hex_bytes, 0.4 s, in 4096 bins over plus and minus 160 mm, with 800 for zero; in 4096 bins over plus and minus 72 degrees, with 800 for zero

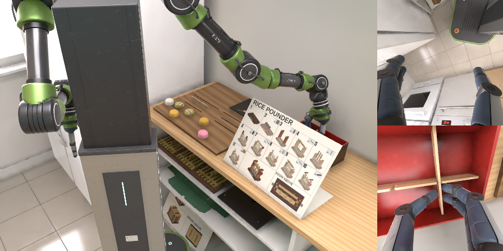R 524 908 1274, -11 98 14, -56 -18 81, 8, tips 0 -13 145, 12 12 147, -12 12 147. L -488 864 1194, -3 97 25, 12 25 -96, 126, tips 0 75 145, 12 -74 147, -12 -74 147. Base. Camera 987, -1 56 83, 100 2 0

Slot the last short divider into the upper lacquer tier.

80480F7C2800800800E868007F480D80080080080080C801800800800800800800000800800800800800800800800800800800800
